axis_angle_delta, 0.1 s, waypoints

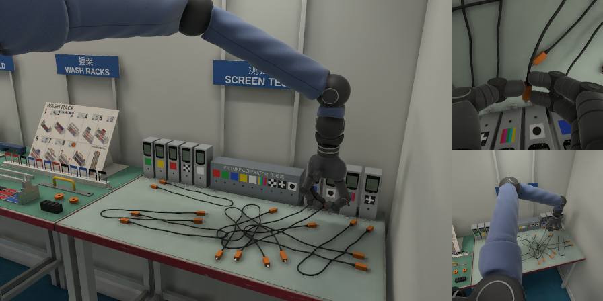R 693 -792 71, 12 -3 -99, 38 92 2, 4, tips 0 -15 158, 15 9 160, -15 14 160. Base. Camera -308 -784 543, 91 28 -30, 30 -96 2

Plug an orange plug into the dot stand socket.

position: 2.0 -0.6 -0.6; rotation: -0.06 0.03 1.00 8.7; gripper: 0.0; thumb: 0.0 1.8 -1.2; index: 0.0 -1.5 -0.9; middle: 0.0 -1.5 -0.8
base: 0.0 0.1 0.0
